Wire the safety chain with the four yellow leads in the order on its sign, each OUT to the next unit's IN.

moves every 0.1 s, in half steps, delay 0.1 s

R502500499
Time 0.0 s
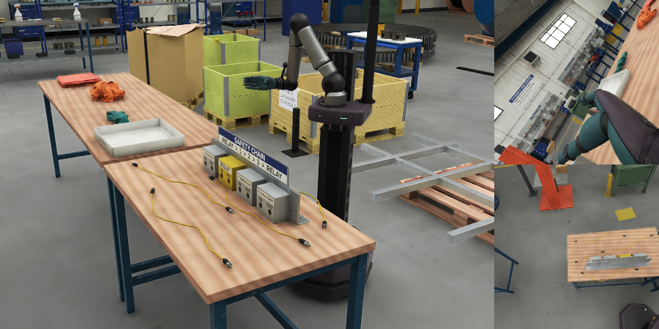C522 R511646914452487413413498549096t515488623i521606624m504606625r487607622l472604602e566574918

B501501500
B503505499
B506510497
B510515496
B513520495
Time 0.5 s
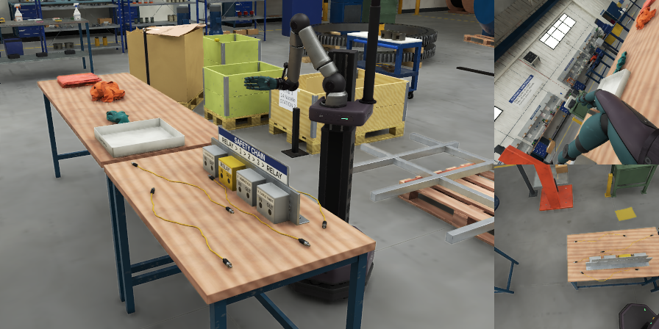C522 R513646913451487414413498549096t515488623i521606624m504606625r487607622l472604602e568574917

R500498496 B517524494
B520529492
B523533491
B525538490
B527541489
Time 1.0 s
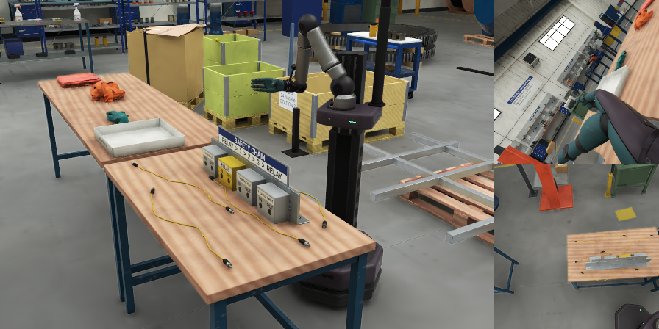C522 R522646900449487415414498552096t515488623i521606624m504606625r487607622l472604602e576574904

B530545488
B533548488
B535552487
B537555486
B539557485
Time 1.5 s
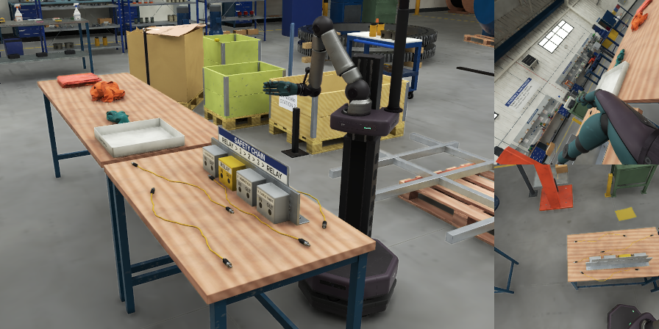C522 R537646879445487417417498555096t515488623i521606624m504606625r487607622l472604602e591574882

B541559484
B542561484
B543562483
B543563483
B544564483
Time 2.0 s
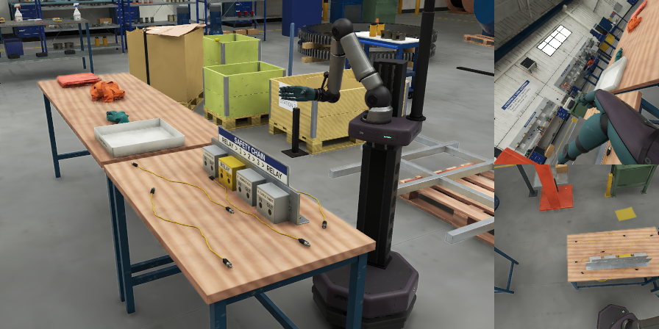C522 R555646851441487421420498560096t515488623i521606624m504606625r487607622l472604602e609574851

B544565483
B544565483
B544565483
B543564484
B543562484
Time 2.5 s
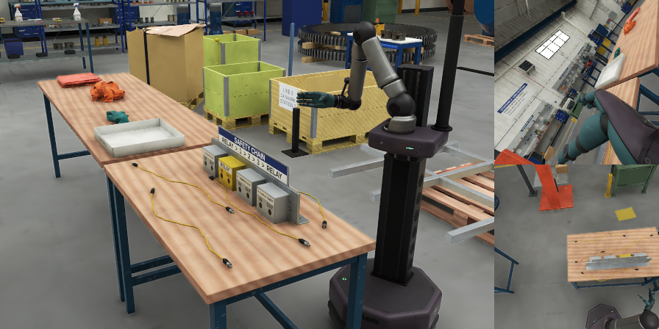C522 R573646820436487424424498565096t515488623i521606624m504606625r487607622l472604602e626574817

B542560484
B540559484
B538557485
B537554486
B535551487
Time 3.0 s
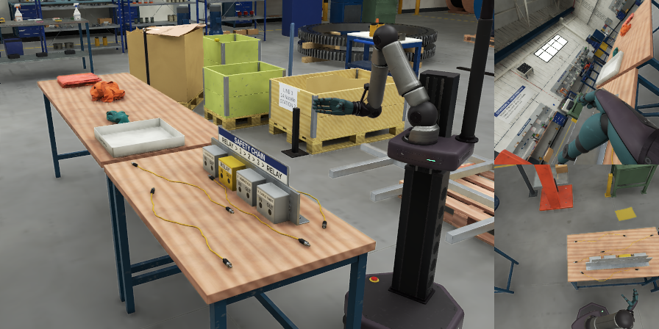C522 R588646791432487428428498569096t515488623i521606624m504606625r487607622l472604602e641574784

B533548487
B530545488
B528541489
B525537491
B522533491
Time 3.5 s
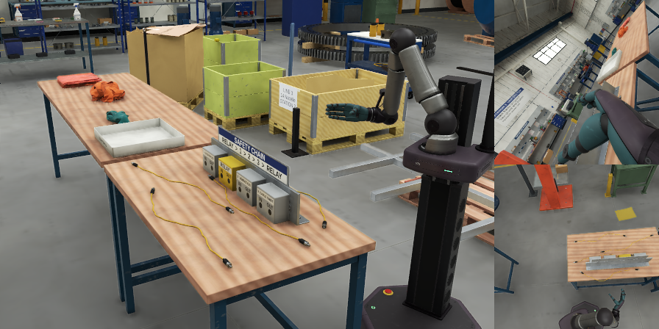C522 R597646768429487431431498572096t515488623i521606624m504606625r487607622l472604602e651574758

B519529492
B516524494
B513519496
B509514496
B506509497
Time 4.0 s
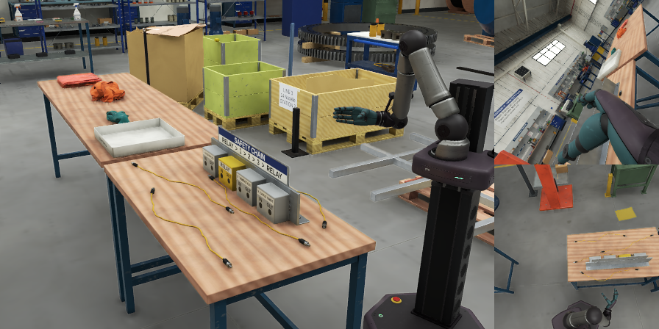C522 R602646755427487433432498574096t515488623i521606624m504606625r487607622l472604602e656574743

B503504499
B502502499
B502503497
B504507494
B507510492
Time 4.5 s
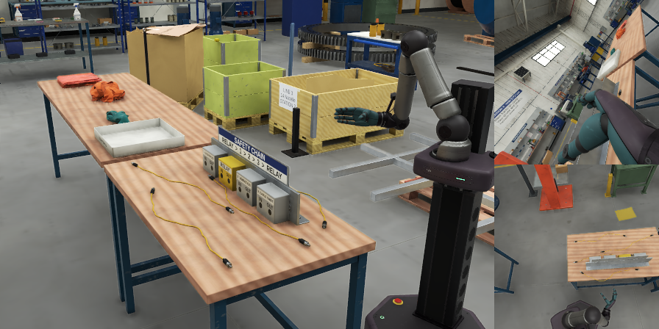C522 R603646754427487433433498574096t515488623i521606624m504606625r487607622l472604602e657574740

B509514489
B511517487
B513520484
B516522481
B518524478
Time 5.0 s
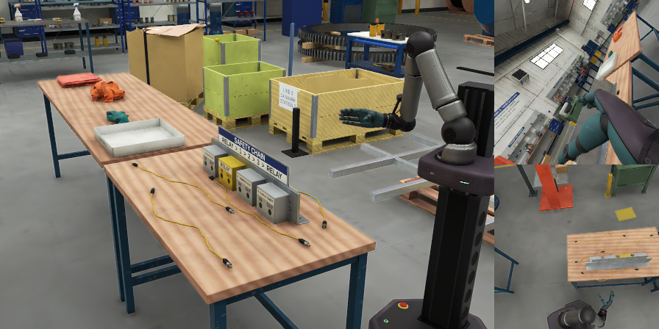C522 R608646749424487437436498577096t515488623i521606624m504606625r487607622l472604602e660574733

B520527476
B521530474
B523534472
B525536470
B528539468
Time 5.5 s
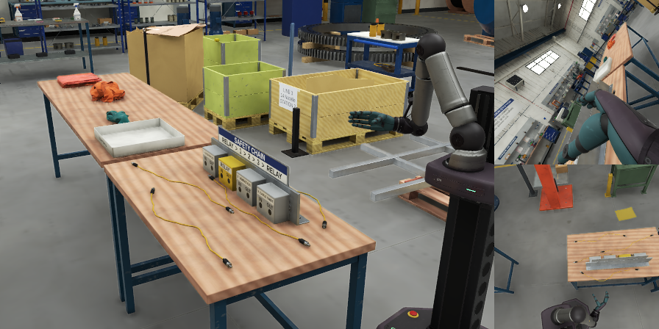C522 R615646739418487444444498583096t515488623i521606624m504606625r487607622l472604602e666574719

B530540465
B531543463
B533545461
B534548459
B536549457
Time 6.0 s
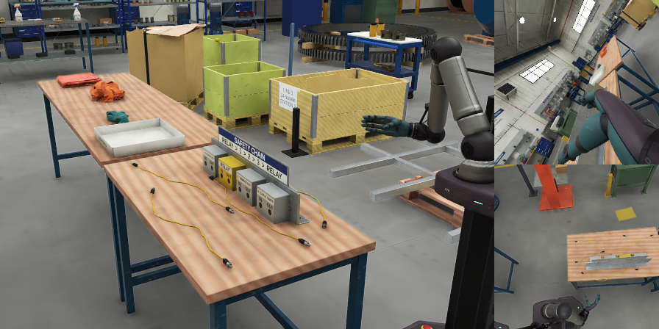C522 R624646723412487455455498589096t515488623i521606624m504606625r487607622l472604602e671574697

B538551456
B540553454
B541555453
B541556451
B542558450
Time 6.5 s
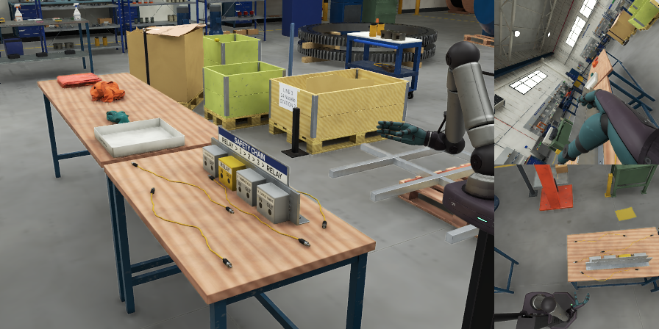C522 R632646701405487470470498595096t515488623i521606624m504606625r487607622l472604602e674574669

B544559449
B545560448
B546561447
B546562446
B547563445
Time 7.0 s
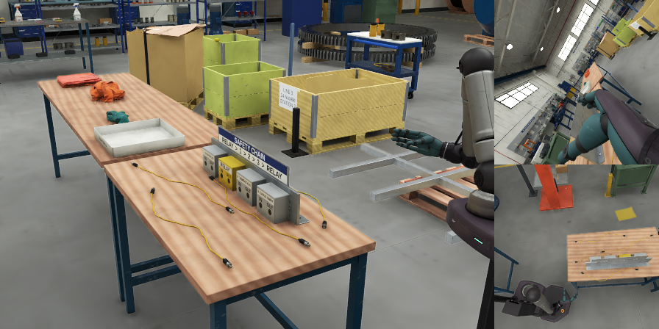C522 R636646676402487488489498599096t515488623i521606624m504606625r487607622l472604602e673574637

B548564445
B548564444
B548564444
B549564444
B549565444
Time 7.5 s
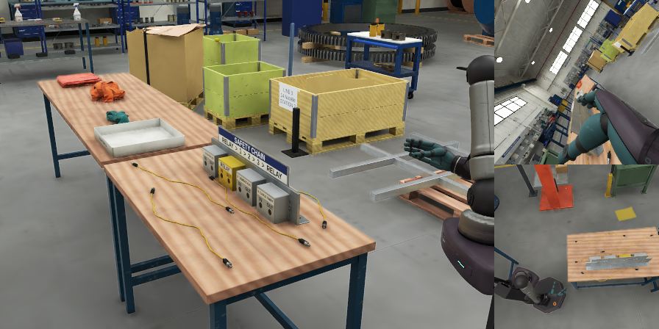C522 R636646648401487508509498600096t515488623i521606624m504606625r487607622l472604602e664574603

B549565444
B548565444
B548564444
B547563444
B547563445
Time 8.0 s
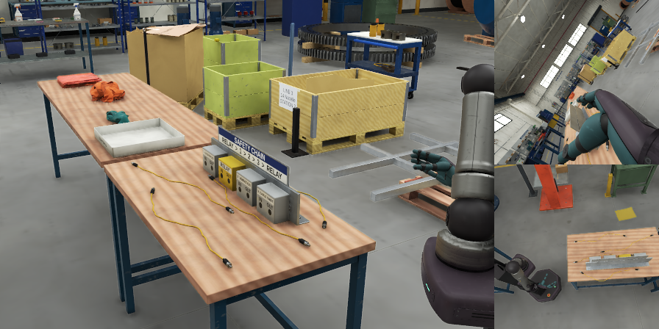C522 R630646621405487528528498596096t515488623i521606624m504606625r487607622l472604602e648574571

B546562446
B546562447
B545560448
B544559449
B543558450
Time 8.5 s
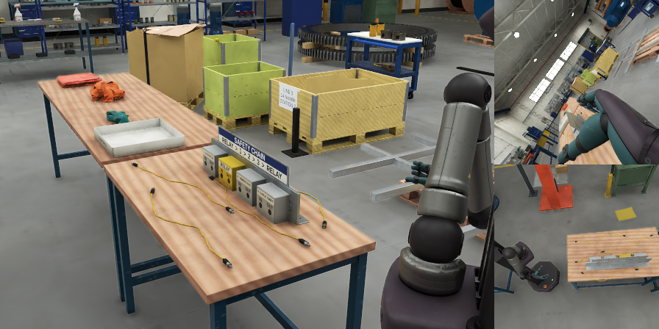C522 R620646597412487545546498589096t515488623i521606624m504606625r487607622l472604602e628574544

B542557451
B541555452
B539553454
B538551456
B536550457
